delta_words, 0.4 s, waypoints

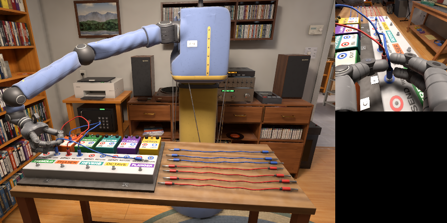R -502 432 804, 84 42 -36, -39 0 -92, 4, tips 0 -16 159, 15 6 160, -15 15 160. Base. Camera 537, 0 33 95, 100 1 0

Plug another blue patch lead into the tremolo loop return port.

R right 0 tipaway 0 close 4t500521486i500485489m500483490
